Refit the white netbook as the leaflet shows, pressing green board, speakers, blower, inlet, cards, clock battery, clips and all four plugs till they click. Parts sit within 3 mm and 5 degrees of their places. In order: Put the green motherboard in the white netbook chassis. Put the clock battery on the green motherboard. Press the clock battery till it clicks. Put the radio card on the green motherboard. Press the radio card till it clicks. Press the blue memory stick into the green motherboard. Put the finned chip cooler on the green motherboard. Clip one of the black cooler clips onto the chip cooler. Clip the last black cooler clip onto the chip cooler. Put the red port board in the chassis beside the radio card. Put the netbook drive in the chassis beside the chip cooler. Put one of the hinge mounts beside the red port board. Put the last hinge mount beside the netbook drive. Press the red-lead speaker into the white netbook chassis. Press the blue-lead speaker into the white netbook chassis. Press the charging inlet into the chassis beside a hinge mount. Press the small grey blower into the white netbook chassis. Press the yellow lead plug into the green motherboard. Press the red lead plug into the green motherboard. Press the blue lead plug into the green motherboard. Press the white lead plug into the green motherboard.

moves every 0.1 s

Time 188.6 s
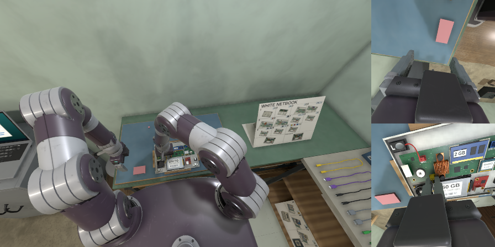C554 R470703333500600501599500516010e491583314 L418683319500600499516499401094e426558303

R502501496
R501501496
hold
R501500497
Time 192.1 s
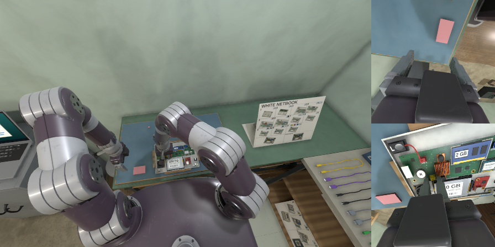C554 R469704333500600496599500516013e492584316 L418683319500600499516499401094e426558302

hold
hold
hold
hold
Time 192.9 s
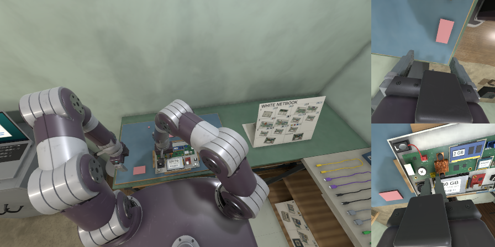C554 R469700334500600496599500516014e492581315 L418683319500600499516499401094e426558302

R495487515502500500500
R492495525503499500516
R491500527
R492503522502500500500
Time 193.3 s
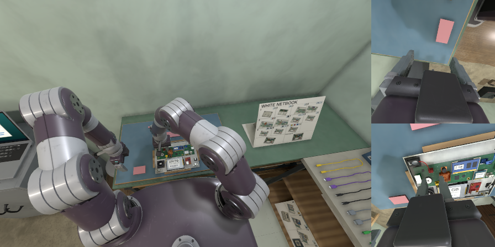C554 R466697343501600498599500517030e493581317 L418683319500600499516499401094e426558302

R496503513
hold
R501500499
hold
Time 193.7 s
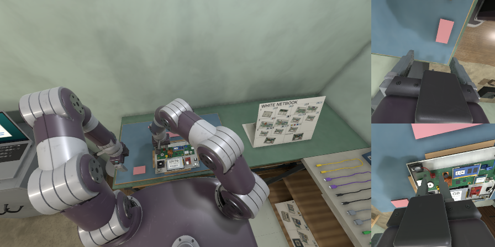C554 R465698346501600500599499517030e492583319 L418683319500600499516499401094e426558302

hold
hold
hold
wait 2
R501499499500500501489
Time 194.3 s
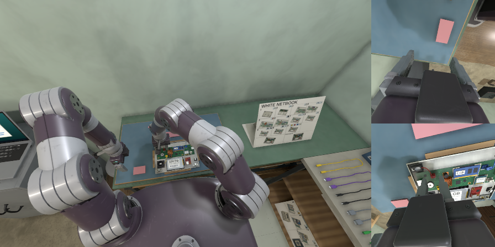C554 R465698346501600500599500517030e492583318 L418683319500600499516499401094e426558302

R501500500
R501504500
R501508500
R501509499501500500500
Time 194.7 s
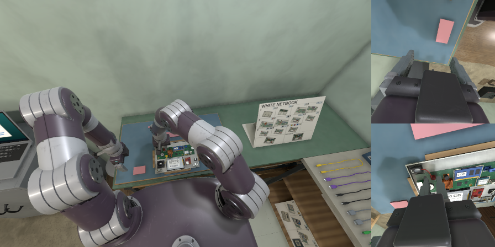C554 R464700346500600500599500517019e492585319 L418683319500600499516499401094e426558302

R501508499
R501506499
R501504499
hold
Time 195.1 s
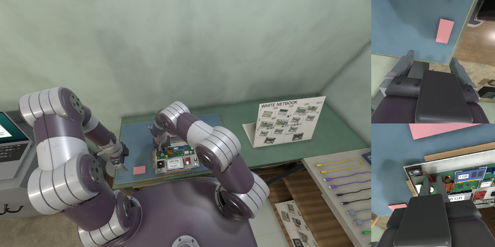C554 R465703346500600500599500517019e491587319 L418683319500600499516499401094e426558302

hold
R501499500
R501499500500500500481
hold
hold
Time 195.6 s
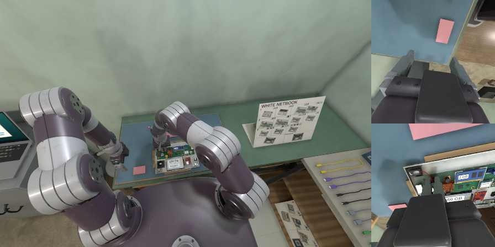C554 R464703346500600500599500517010e491588319 L418683319500600499516499401094e426558302

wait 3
R501502499501500500500
R501504499502500501500
R501505498503500501500
R501507498
